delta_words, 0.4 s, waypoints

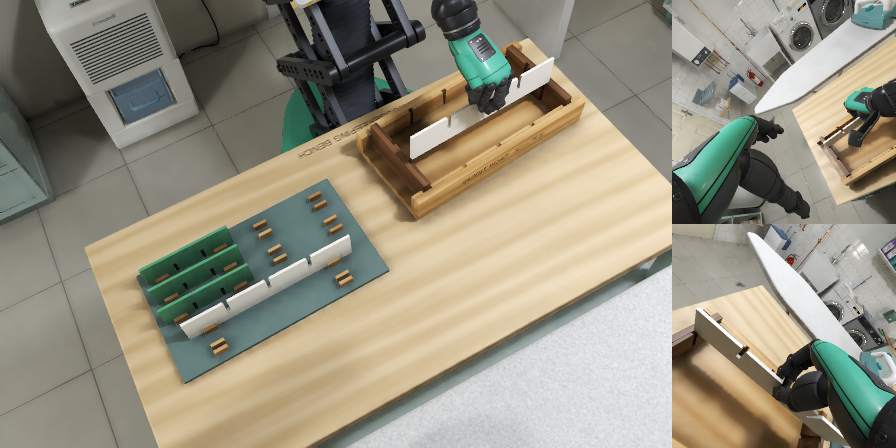R 171 913 762, -4 100 -6, 65 -2 -76, 0, tips 15 37 125, 23 54 125, 6 51 125, -10 43 56, -22 42 51. L 274 653 954, 0 100 0, -50 0 87, 96, tips 15 12 123, 21 -106 124, 4 -106 125, -13 -107 122, -28 -104 102. Camera 1038, -8 86 50, 100 9 0

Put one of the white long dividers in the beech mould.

R down 8 tipaway 0 close 1t499512495i499495498m499493496r500499500l501500500 L near 1
